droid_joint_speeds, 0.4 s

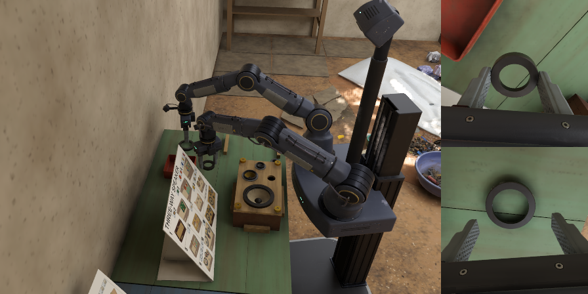R joints 11 57 -23 49 1 67 -21, 610 -424 71, 0 1 -100, -3 -100 -1, 89. L joints -36 80 7 41 -24 74 -22, 530 -189 75, 0 0 -100, -94 -34 0, 57. Torso joints 531. Base. Camera 655 1145 1209, -10 -78 -61, -99 13 1

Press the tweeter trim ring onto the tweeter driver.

[0.00, 0.00, 0.00, 0.00, 0.00, 0.00, 0.00, 0.19, -0.08, -0.65, 0.07, 0.86, -0.01, -0.15, -0.02, 0.58, 0.000, 0.000, 0.000, 0.000]
